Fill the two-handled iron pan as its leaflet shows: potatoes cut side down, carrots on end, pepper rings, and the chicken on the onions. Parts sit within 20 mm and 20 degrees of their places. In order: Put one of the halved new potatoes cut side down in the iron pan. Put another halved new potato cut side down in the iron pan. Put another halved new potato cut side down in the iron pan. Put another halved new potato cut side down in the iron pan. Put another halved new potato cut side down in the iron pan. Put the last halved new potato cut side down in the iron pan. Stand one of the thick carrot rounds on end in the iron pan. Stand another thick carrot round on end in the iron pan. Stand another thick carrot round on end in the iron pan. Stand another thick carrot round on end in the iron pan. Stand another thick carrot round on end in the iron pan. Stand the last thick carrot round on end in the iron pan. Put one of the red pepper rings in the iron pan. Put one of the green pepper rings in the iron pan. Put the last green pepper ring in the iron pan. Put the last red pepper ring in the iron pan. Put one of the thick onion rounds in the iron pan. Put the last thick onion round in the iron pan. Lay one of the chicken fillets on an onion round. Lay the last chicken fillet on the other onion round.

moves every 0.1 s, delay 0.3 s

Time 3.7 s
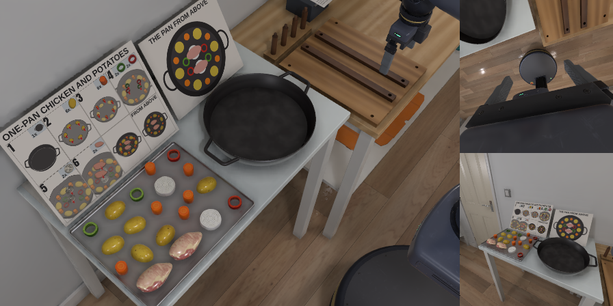C556 R607731474501600500567500574110e651654405

hold
B502502500
B507508500
R499500500 B514516500
B521524501
B527531501
B533537501
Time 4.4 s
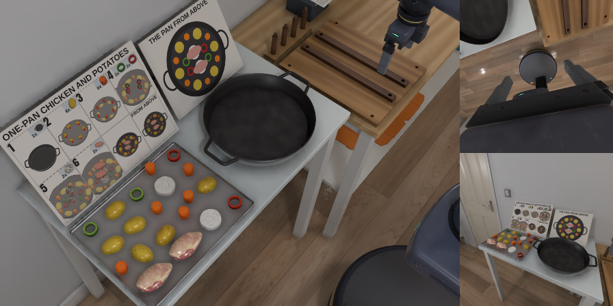C556 R603730474500600500567500574110e647654404

B538542501
B540545502
B542547502
B544549501
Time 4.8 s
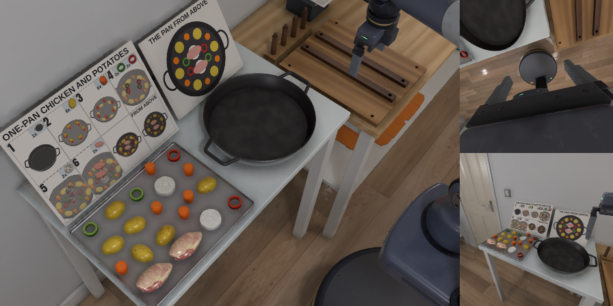C556 R578731471501600500567500574110e625654402

B544549501
B543549502
B540546502
B537542501
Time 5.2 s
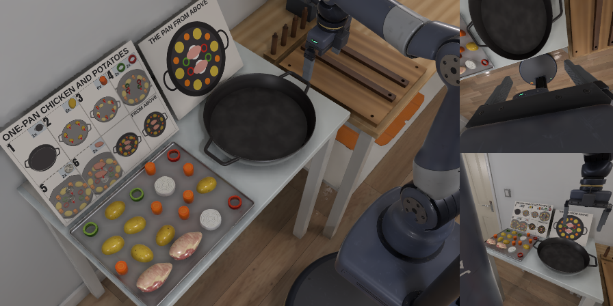C556 R548731467501600500566500575110e597654398

B532536501
B527530501
B522524501
B514516500
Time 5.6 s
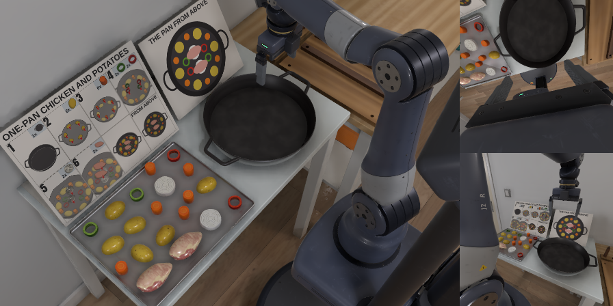C556 R525731464501600500566500575110e573654395

B507508500
hold
hold
hold
